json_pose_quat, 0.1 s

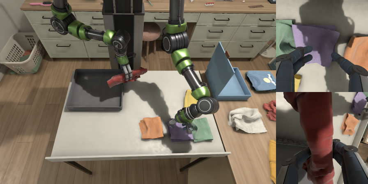R 236 19 137, 46 24 -85, 76 38 52, 15, tips 0 -20 146, 12 13 147, -12 11 148. L 522 293 64, 2 0 -100, -1 -100 0, 43, tips 0 31 146, 12 -30 147, -12 -30 147. Base. Camera 828 35 868, -55 5 -83, 4 100 3
{"right": {"position": [0.236, 0.019, 0.137], "rotation": [0.139, 0.503, 0.820, 0.234], "gripper": 0.015, "thumb": [0.000, -0.020, 0.146], "index": [0.012, 0.013, 0.147], "middle": [-0.012, 0.011, 0.148]}, "left": {"position": [0.522, 0.293, 0.064], "rotation": [0.000, 1.000, -0.004, 0.008], "gripper": 0.043, "thumb": [0.000, 0.031, 0.146], "index": [0.012, -0.030, 0.147], "middle": [-0.012, -0.030, 0.147]}, "base": [0.000, 0.000, 0.000]}

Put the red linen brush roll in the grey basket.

{"right": {"position": [0.239, -0.017, 0.138], "rotation": [0.131, 0.444, 0.855, 0.234], "gripper": 0.000, "thumb": [0.000, -0.009, 0.142], "index": [0.012, 0.005, 0.145], "middle": [-0.012, 0.002, 0.144]}, "left": {"gripper": 0.044}}
